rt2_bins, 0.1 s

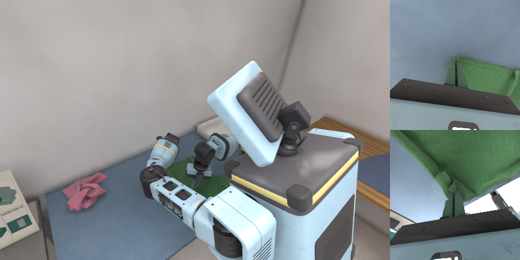R 380 115 133, 1 24 -97, -55 -81 -21, 2. L 663 125 80, 35 10 -93, -9 -99 -14, 2. Base. Camera -112 508 911, 64 -51 -57, -61 -79 2

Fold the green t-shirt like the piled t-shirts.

0 127 121 124 132 127 124 255 128 123 125 135 127 125 244 128 128 128
